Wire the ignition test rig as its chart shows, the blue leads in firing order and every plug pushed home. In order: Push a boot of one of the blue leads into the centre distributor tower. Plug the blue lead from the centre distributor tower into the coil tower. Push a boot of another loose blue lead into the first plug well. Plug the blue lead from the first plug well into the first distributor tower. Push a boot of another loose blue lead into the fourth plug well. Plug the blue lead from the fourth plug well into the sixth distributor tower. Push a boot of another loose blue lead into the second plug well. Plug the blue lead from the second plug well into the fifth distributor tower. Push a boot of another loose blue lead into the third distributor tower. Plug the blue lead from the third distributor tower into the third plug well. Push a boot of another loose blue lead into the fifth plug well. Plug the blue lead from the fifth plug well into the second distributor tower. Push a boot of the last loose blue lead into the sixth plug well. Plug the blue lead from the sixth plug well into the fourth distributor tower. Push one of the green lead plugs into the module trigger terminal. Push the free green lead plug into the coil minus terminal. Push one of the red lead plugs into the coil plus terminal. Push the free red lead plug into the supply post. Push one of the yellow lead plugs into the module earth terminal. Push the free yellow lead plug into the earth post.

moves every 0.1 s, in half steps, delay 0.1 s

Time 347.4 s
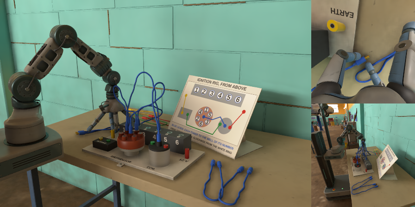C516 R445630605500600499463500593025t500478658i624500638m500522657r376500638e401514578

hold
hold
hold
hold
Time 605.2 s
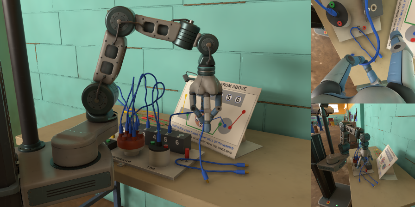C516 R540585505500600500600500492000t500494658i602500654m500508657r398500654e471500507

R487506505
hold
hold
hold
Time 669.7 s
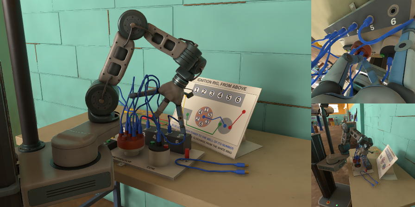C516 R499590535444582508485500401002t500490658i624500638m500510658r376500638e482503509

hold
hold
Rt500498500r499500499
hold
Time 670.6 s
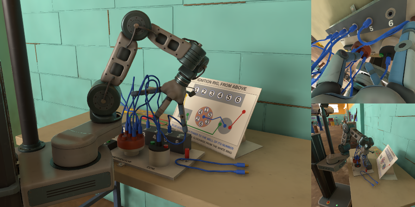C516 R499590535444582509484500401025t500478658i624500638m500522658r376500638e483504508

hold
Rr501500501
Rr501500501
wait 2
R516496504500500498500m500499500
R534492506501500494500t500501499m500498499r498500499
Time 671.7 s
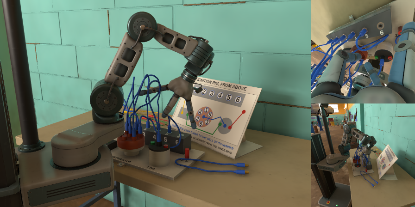C516 R511587536450586508485500401019t500480657i623500639m500518656r376500638e491506507

R574486500498500482500t500509496i493500506m500487494r507500506
R581484492497500476500t500507497
R584482487497500472500i493500505m500494498r507500505
R586482485497500472500t500495503i505500495m500507504r494500495e472502515
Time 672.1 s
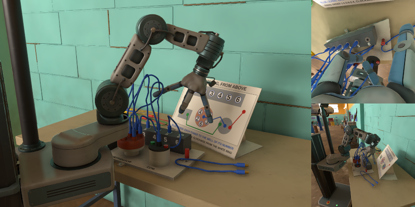C516 R528585535463593506485500401000t500488653i618500644m500507651r383500644e495507507

R579486478495500469500t500501500i503500498m500498500r497500498e453502529
R568492469495500467500t500497504i508500494m500505506r492500493e440506536
R552492465495500471500t500500503m500503504e447506531
R539492470494500477500t500495503m500509504r497500497
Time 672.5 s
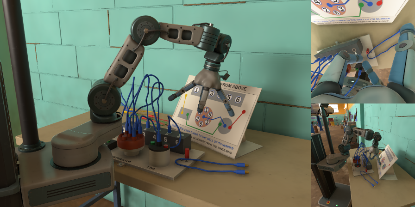C516 R544583530482598504485501401005t500486656i622500640m500510655r378500640e487508512

R526496483496500483500t500493501m500511502
hold
R500500498m500506500
hold
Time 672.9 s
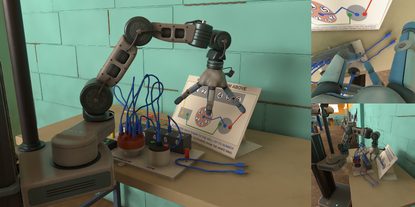C516 R548583527491600502485501401022t500479658i624500638m500520658r376500638e484508513

hold
hold
hold
hold
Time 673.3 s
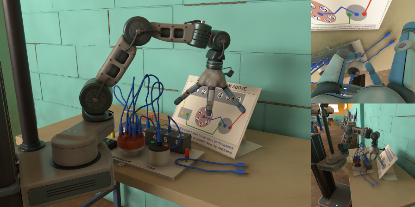C516 R548583527491600502485501401025t500478658i624500638m500522657r376500638e484508513

hold
R509510493
R518524486498500498500
R533544473498502496500
R544560464498502496500
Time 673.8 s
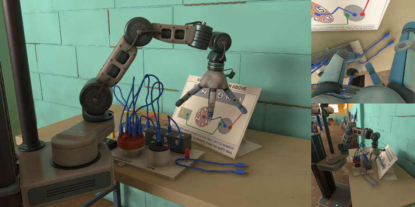C516 R551586525492600501485500401025t500478658i624500638m500522657r376500638e487510513

R557576452499502494500
R566586449499502492500
R561582452499502492500
R553570457499502492500
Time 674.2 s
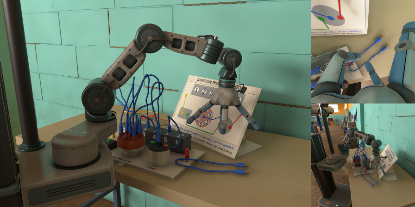C516 R563603515496600501483500401025t500478658i624500638m500522657r376500638e499517509

R537550470
R524532480498500496500
R513514491
hold
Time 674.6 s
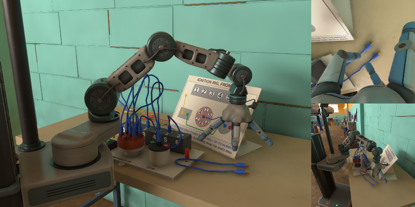C516 R571612509499600500482500402025t500478658i624500638m500522657r376500638e504521507

hold
hold
hold
R506512501e502514502
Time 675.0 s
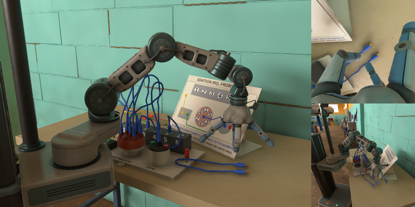C516 R571612509499600500482500402025t500478658i624500638m500522657r376500638e504521507

R510526499500502500500
R518546498
R524558497500502498500
R521556496
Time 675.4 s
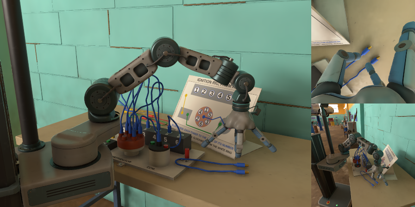C516 R575621508499600500481500402025t500478658i624500638m500522657r376500638e509527507

R512546499
R504534498
R502524500
R500512500
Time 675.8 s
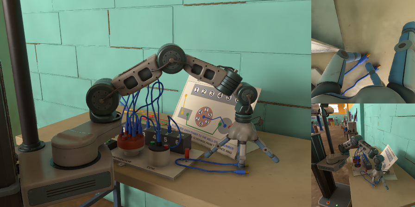C516 R576629508500600500481500402025t500478658i624500638m500522657r376500638e512531507

hold
hold
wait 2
Rt500506500m500495500
hold
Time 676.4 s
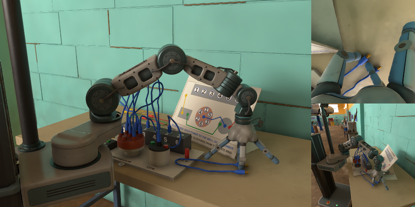C516 R576629508500600500481500402023t500479658i624500638m500521657r376500638e512532507

Rt500506500m500495500
Rt500506500m500495500
Rt500506500m500495500
Rt500502499m500497499
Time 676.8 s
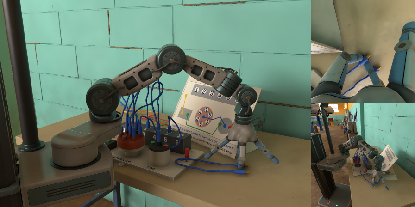C516 R576629508500600500481500402013t500486658i624500638m500517658r376500638e512532507

Rt500504497i499500501m500492496r503500503
Rt500507495i495500504m500487492r506500505
R500496500t500509495i493500506m500486492r507500506
R500484500t500510495i493500506m500486492r507500505
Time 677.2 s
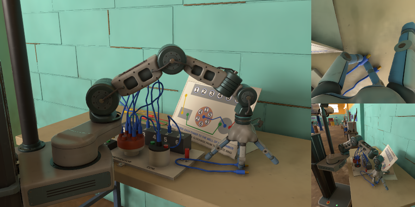C516 R576629508500600500481500402010t500486657i620500642m500516657r381500642e512531507

R498466500500498500500i493500505m500486493r507500505
R496446500500496500500i493500505r507500505
R494430501500492500500i493500505r507500505
R494420501500490500500t500509496i493500505r507500505
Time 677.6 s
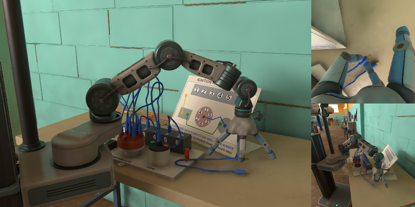C516 R575619508501600500484500401010t500487657i612500648m500516657r388500648e508526507

R485418506500486500500i493500505r507500504
R472422513500480500500i493500504r507500504
R455434525500470502500r508500504
R439456540500460502500e443468522
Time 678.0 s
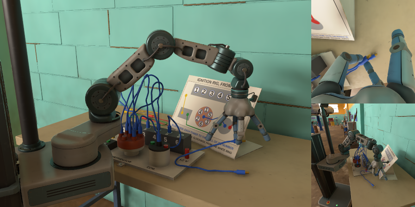C516 R570603511501600500500500400010t500487657i604500653m500516657r397500653e500517508

R430476549500454502500i496500502r506500503e437474528
R426488555500450502500
R430496557498448502500i496500502
R435500560498446502500
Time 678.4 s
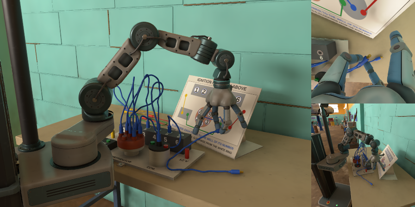C516 R555599522501600500535500406010t500487657i601500655m500516657r402500655e486511514

R439502566498442502500
R443502566498438504500i497500501
R445504567498438504500
R447504567498438504500
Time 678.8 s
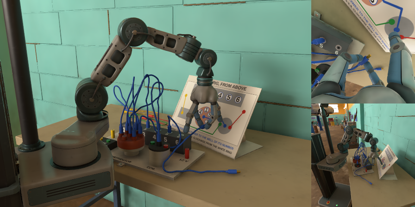C516 R543600535500600498568499427010t500487657i598500656m500516657r402500655e479509519

R451512561498446504500
R461524548498460504500
R475532532498476504500
R486532517498488502500
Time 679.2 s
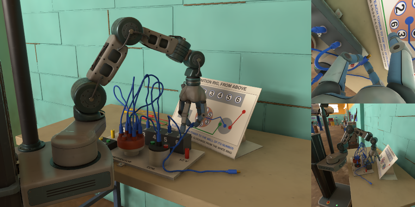C516 R534604547498600496590500457010t500487657i597500656m500516657r402500655e474509525

R493524505
hold
R500502500
hold
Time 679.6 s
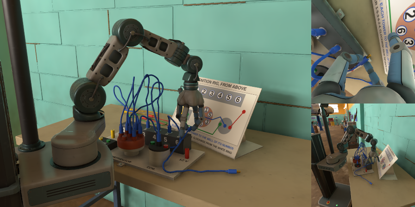C516 R533607548498600495591500458010t500487657i597500656m500516657r402500655e474510526

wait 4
R500508498t500511494i502500499m500482490r499500500
R498516496502500500500t500517490i503500499m500474484r498500499
R500518500t500519489i502500499m500471481r499500500
R504514504m500470481r501500500
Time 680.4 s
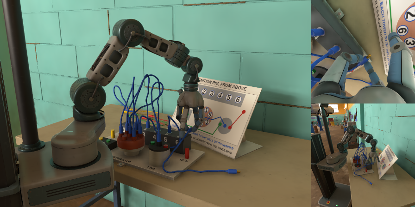C516 R533610547498600496591500458009t500487657i599500655m500516657r401500655e475510526

R503514506t500518489i499500501
R504518504e503516506
R502522502e504514504
R498522498
